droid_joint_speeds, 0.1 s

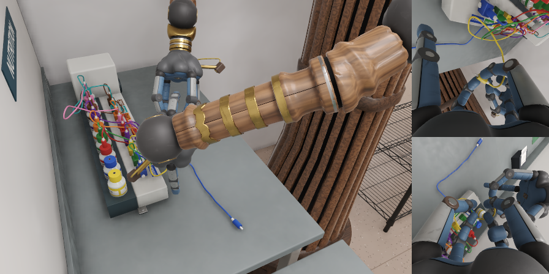R joints 63 45 -119 110 31 -45 56, 580 1 1071, 38 52 -76, 89 2 45, 28, tips 0 -24 179, 24 0 179, 0 24 179, -24 0 179. L joints 36 56 -105 63 -62 69 -17, 606 51 1044, -39 -66 -64, 86 -51 0, 6, tips 0 12 162, 128 0 172, 0 -13 161, -116 0 177. Torso joints 708. Base. Camera 861 628 1562, -40 -67 -63, -86 51 1

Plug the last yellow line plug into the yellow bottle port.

[-0.17, -0.04, 0.18, 0.00, 0.02, -0.13, 0.03, 0.86, 0.000, 0.000, 0.000, 0.000, 0.000, 0.000, 0.000, 0.000, 0.000, 0.000, 0.000, 0.000, -0.01, -0.01, 0.00, 0.00, 0.00, -0.01, 0.00, 1.00, 0.000, -0.010, -0.009, 0.000, 0.000, 0.000, -0.004, -0.002, 0.013, 0.000, 0.000, 0.000, -0.003, 0.000, 0.000, 0.00]
